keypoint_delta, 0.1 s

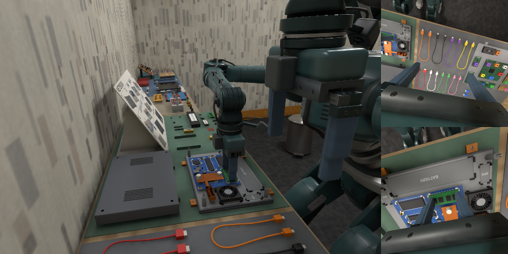R 92 369 577, -1 100 0, 15 0 -99, 48. L 133 142 275, 0 100 0, 15 0 -99, 110. Base. Camera 407, -2 37 93, 100 5 0

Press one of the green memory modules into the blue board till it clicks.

R499498500502500500502500500 L499500500499499499499499499 B500500500
